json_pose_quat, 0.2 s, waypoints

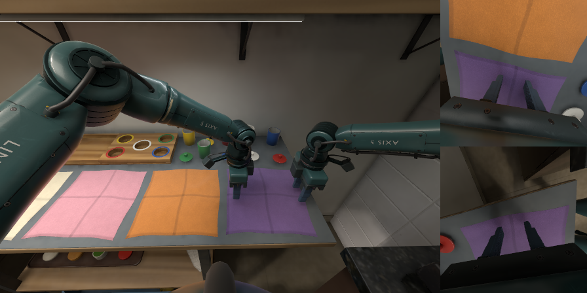R 458 -252 34, -1 -1 -100, -100 2 1, 44. L 468 -51 34, 0 -1 -100, 100 -2 0, 45. Base. Head 0 38. Camera 116 0 481, 79 0 -61, 0 -100 0
{"right": {"position": [0.458, -0.252, 0.034], "rotation": [0.006, 0.699, -0.715, -0.002], "gripper": 0.044}, "left": {"position": [0.468, -0.051, 0.034], "rotation": [0.003, 0.715, 0.699, -0.003], "gripper": 0.045}, "base": [0.000, 0.000, 0.000], "head": [-0.001, 0.662]}

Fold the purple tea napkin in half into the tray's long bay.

{"right": {"position": [0.458, -0.252, 0.031], "rotation": [0.006, 0.700, -0.714, -0.002]}, "left": {"position": [0.468, -0.051, 0.031]}}
